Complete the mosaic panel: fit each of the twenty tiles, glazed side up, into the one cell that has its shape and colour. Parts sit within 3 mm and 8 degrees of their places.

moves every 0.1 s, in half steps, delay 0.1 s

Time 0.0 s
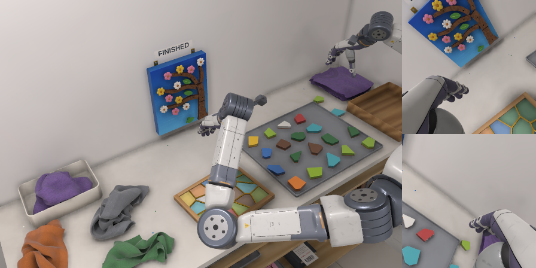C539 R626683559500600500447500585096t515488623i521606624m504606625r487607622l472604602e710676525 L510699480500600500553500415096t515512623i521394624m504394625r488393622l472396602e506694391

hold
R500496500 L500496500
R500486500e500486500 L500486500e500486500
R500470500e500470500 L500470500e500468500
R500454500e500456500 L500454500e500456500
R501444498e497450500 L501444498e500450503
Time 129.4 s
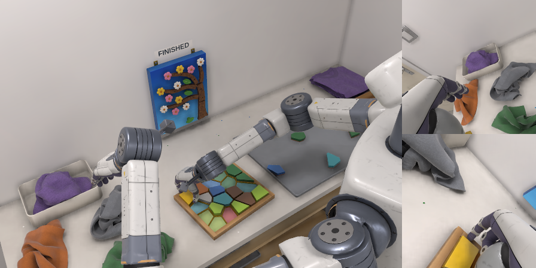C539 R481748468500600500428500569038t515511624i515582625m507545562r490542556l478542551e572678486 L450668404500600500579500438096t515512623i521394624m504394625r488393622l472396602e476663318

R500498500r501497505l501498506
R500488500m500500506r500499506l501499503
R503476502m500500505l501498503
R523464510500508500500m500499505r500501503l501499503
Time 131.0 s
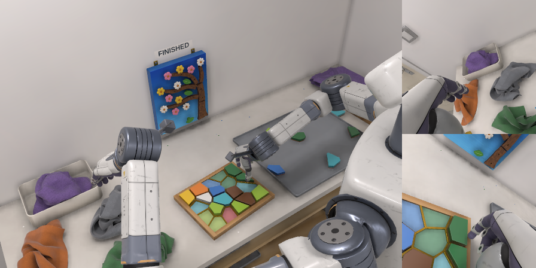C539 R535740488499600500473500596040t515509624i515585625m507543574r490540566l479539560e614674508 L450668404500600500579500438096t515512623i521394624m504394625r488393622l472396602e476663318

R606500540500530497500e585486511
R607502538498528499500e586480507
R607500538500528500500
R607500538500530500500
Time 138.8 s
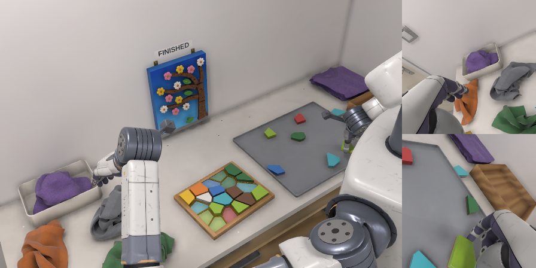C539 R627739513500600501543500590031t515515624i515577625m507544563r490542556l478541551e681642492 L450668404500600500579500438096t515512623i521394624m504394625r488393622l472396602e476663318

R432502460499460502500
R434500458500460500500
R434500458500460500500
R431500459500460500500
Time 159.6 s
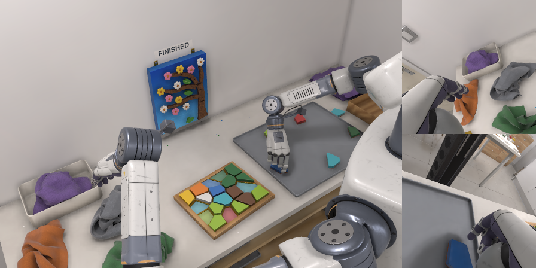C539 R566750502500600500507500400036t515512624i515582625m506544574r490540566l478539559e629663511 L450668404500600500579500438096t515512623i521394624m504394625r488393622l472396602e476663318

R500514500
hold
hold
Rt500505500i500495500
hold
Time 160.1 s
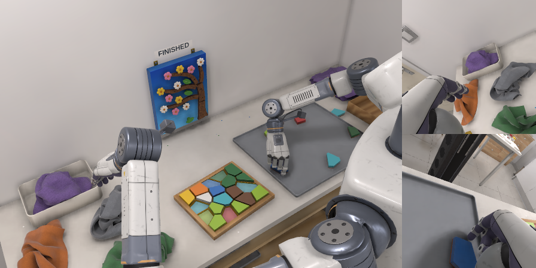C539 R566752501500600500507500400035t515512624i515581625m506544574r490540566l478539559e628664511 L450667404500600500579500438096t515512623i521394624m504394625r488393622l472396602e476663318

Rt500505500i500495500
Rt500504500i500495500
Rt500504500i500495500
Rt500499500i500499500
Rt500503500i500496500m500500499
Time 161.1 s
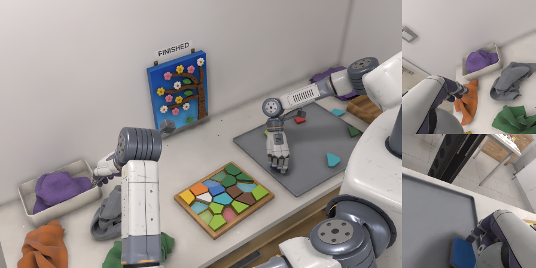C539 R566749501500600500507500400025t515518624i515574625m506544570r490540562l479540556e629663512 L450668404500600500579500438096t515512623i521394624m504394625r488393622l472396602e476663318

R491466498501518498500m500500497r500500497l500500498
R485468496503530500500t501512498m500500497l500500498
R477472494502538501500m500500497r500501497l500500498
R473478492502540501500
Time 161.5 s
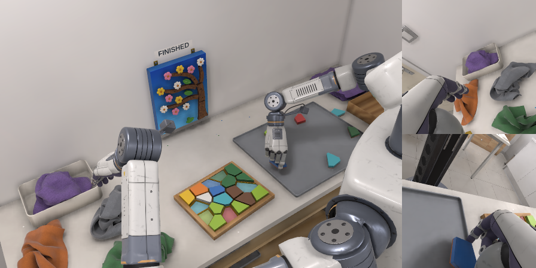C539 R563743501500600501488501401025t515519624i515574626m506544566r490540559l479540554e633660512 L450668404500600500579500438096t515512623i521394624m504394625r488393622l472396602e476663318

R471484492501540498500m500500497r500501498l500501498
R468488493503540500500
R466490491503542500500
R466494491503542500500m500501499r500501499l500501499e504490501
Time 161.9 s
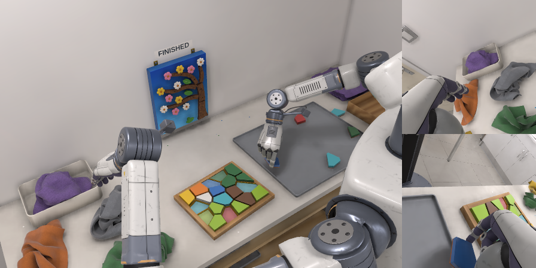C539 R557740499502600503460503408025t515519624i515574626m506544564r490541557l478541552e635659512 L450668404500600500579500438096t515512623i521394624m504394625r488393622l472396602e476663318

R465496490501540498500
R465498490503540500500
R465498490503540500500r500501499
R465498493503540500500
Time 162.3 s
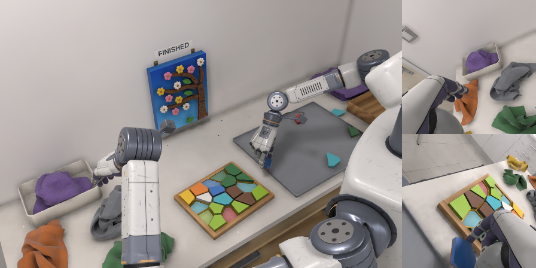C539 R549740497503600503436505423026t515519624i515574626m506545563r490542556l478542551e635657512 L450668404500600500579500438096t515512623i521394624m504394625r488393622l472396602e476663318

R465498490500540500500
R465500490500542500500
R466500491501542498500e482484504
R463500492501542498500
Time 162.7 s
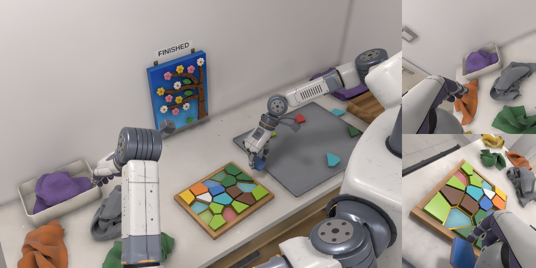C539 R542740496505600503417506445026t515519624i515574626m506545563r490543556l478542551e632656512 L450668404500600500579500438096t515512623i521394624m504394625r488393622l472396602e476663318

R465500490501542498500
R465500490501540498500
R465498490501540498500
R463498492501542498500
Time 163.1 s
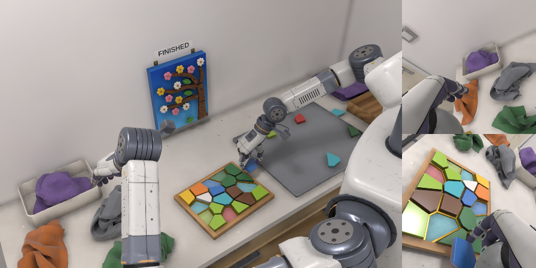C539 R535740494507600502405507470026t515519624i515574626m506545563r490543556l478542551e627653513 L450668404500600500579500438096t515512623i521394624m504394625r488393622l472396602e476663318

R465500493500542497500
R465500493500542497500
R465500493500542497500
R465500490501542498500
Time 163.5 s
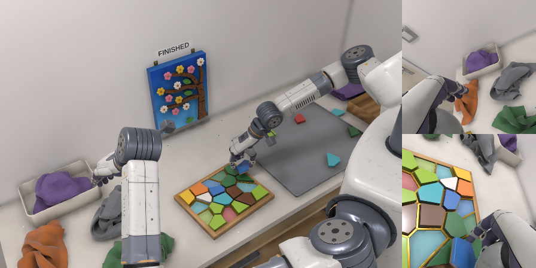C539 R528740492509600499400509498026t515519624i515574626m506545563r490543556l478542551e620655513 L450668404500600500579500438096t515512623i521394624m504394625r488393622l472396602e476663318

R463500492501542498500
R465500490500542497500e459514494
R465500493500542497500
R465500493500542497500
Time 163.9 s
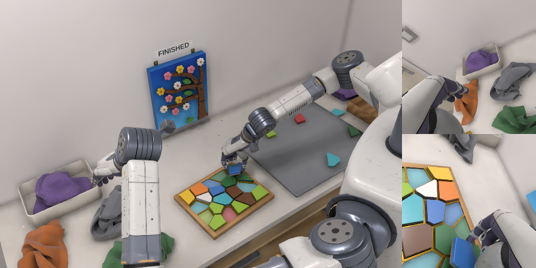C539 R521740490510599497404511527026t515519624i515574626m506545563r490543556l478542551e613658511 L450667404500600500579500438096t515512623i521394624m504394625r488393622l472396602e476663318

R466500491500542497500
R465498490498542499500
R465500490498542499500
R465502493500540497500
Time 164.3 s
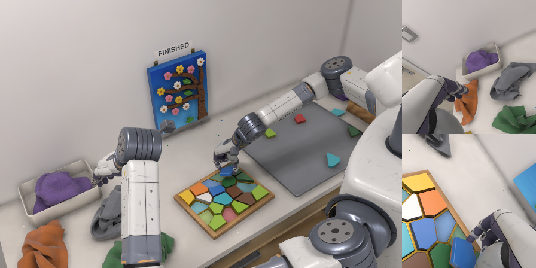C539 R514740488510599493416512553026t515519624i515574626m506545563r490543556l478542551e604662509 L450668404500600500579500438096t515512623i521394624m504394625r488393622l472396602e476663318

R466502491500540497500e446510481
R466502491500540497500e448510479
R466504491498540499500e447510477
R466506491498542499500
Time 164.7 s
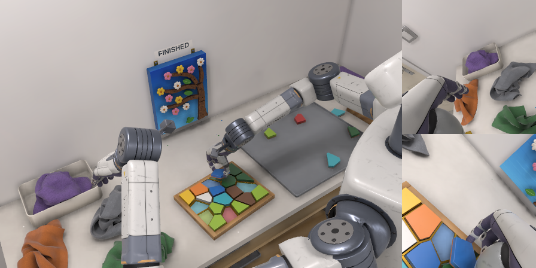C539 R507740487509599489435514574026t515519624i515574626m506545563r490543556l478542551e593664505 L450668404500600500579500438096t515512623i521394624m504394625r488393622l472396602e476663318

R466506491498540499500
R471512492498534499500
R478514496500526500500
R488510499
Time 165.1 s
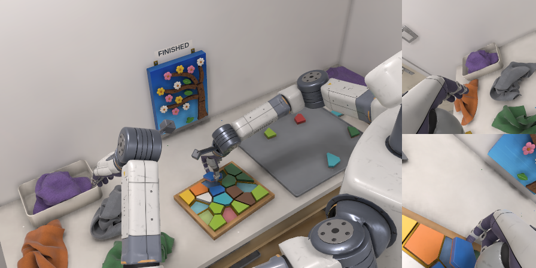C539 R501743485507599486455516588026t515519624i515574626m506545563r490543556l478542551e584668499 L450668404500600500579500438096t515512623i521394624m504394625r488393622l472396602e476663318

R496504499501506498500
hold
R500500500500500500500
R500498500
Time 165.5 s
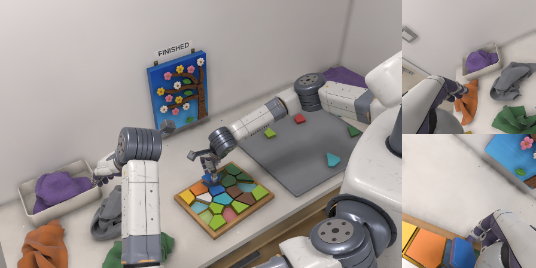C539 R500743485507599486457515589026t515519624i515574626m506545563r490543556l478542551e583668498 L450668404500600500579500438096t515512623i521394624m504394625r488393622l472396602e476663318

R498506499
R500516497
R500522497502498501500
R499518502
R498512503
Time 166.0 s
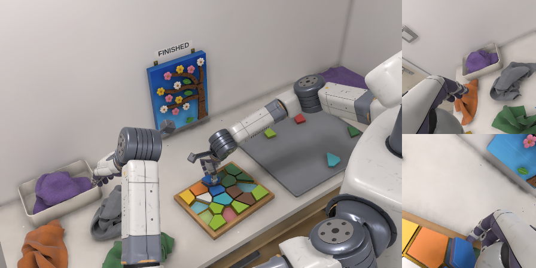C539 R500746485506599487457515589026t515519624i515574626m506545563r490543556l478542551e583670498 L450668404500600500579500438096t515512623i521394624m504394625r488393622l472396602e476663318

hold
Rt500506499i501494499
Rt501500500i500499500
Rt500498500i500502500
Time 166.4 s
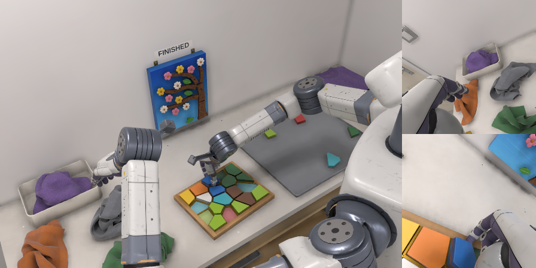C539 R500747485506599487456514589026t515518624i515575626m506545563r490543556l478542551e583670497 L450668404500600500579500438096t515512623i521394624m504394625r488393622l472396602e476663318

Rt500496500i500504500
Rt500496500i500505500
Rm500500502r500499501l500499501
Rm500499506r500497503l500500503
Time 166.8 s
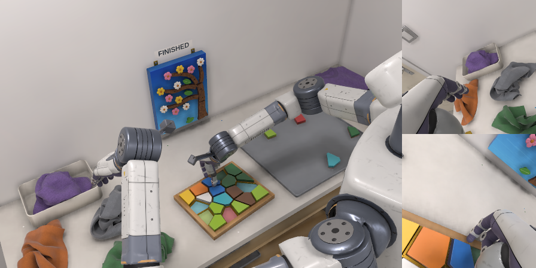C539 R500747485506599487456514589033t515514624i515579626m506545563r490543556l478542551e583670497 L450668404500600500579500438096t515512623i521394624m504394625r488393622l472396602e476663318

Rm500500506r500498506l501498505
R500494500m500500506l500499503
R500482500m500500505r500500504
R513470510m500499504l500500502e515478517
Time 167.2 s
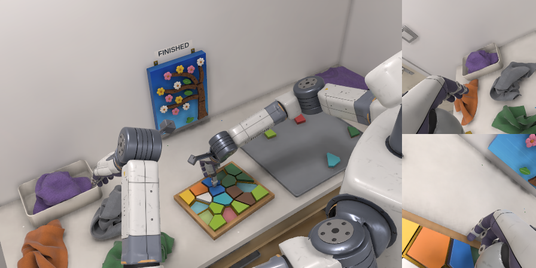C539 R500746485506599487456514589034t515513624i515580626m506544570r490540562l478540555e583670498 L450668404500600500579500438096t515512623i521394624m504394625r488393622l472396602e476663318

R536464526500498500500m500499503r500500502e535472530
R562470544502496501500t500499500i500501500r500500502e568472543
R584482558502496501500m500500501r500500502l500500502e588476546
R595494567502496501500r500500502
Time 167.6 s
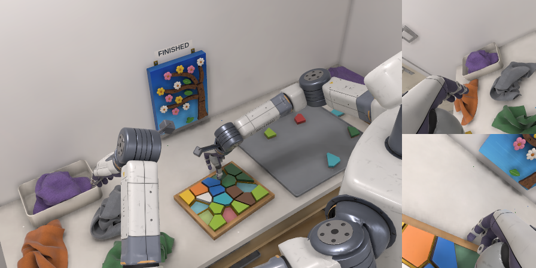C539 R509740491506599488455513588034t515513624i515581626m506543574r490540564l478540557e595664505 L450668404500600500579500438096t515512623i521394624m504394625r488393622l472396602e476663318

R598498569502496501500
R599500568503496500500l501499501
R598500566503496500500e608482521
R598500566502496501500e606476514
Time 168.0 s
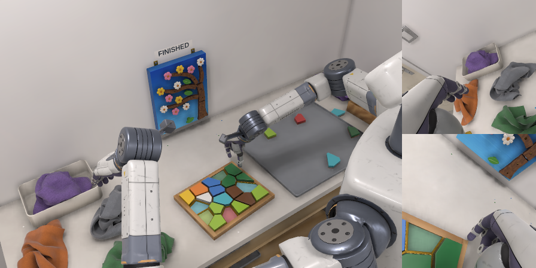C539 R528740505505599490452512587035t515512624i515581626m506543574r490540566l478539559e617662511 L450668404500600500579500438096t515512623i521394624m504394625r488393622l472396602e476663318

R597500568502496501500e606476507
R598500569502496501500e602480499
R597500568502496501500e600482492
R597500568502496501500e597480487
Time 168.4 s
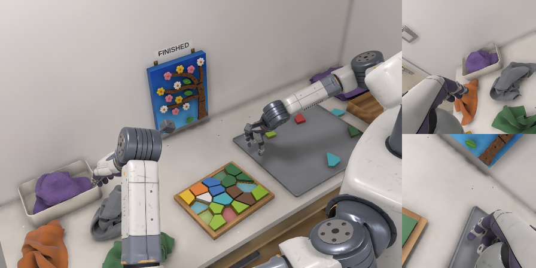C539 R548740519505600491450510586035t515512624i515581626m506543574r490540566l479539559e638657512 L450667404500600500579500438096t515512623i521394624m504394625r488393622l472396602e476663318

R598500566502496501500e593480481
R598500566503496502500e586478478
R598500569504496501500
R598500569502496501500
